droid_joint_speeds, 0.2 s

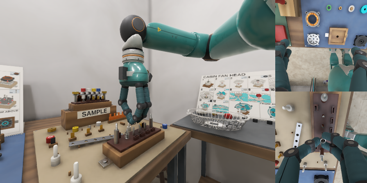R joints 88 92 -50 136 -79 90 63, 367 -260 80, 1 0 -100, -100 -9 -1, 1, tips 0 -10 145, 12 10 147, -12 7 147. L joints 142 90 -84 107 -60 106 -39, 423 285 272, 0 0 -100, 0 -100 0, 126, tips 0 75 145, 12 -74 147, -12 -74 147. Torso joints 389. Base. Head -46 1. Camera 159 -65 158, 70 -72 -2, -72 -70 0

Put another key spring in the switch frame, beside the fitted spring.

[-0.03, 0.00, -0.01, 0.01, -0.02, -0.02, 0.00, 1.00, 0.000, 0.000, 0.000, 0.000, 0.000, 0.000, 0.000, 0.000, 0.000, 0.00, 0.00, 0.00, 0.00, 0.00, 0.00, 0.00, 0.00, 0.000, 0.000, 0.000, 0.000, 0.000, 0.000, 0.000, 0.000, 0.000, 0.000, 0.000, 0.000, 0.00, 0.00, 0.00]
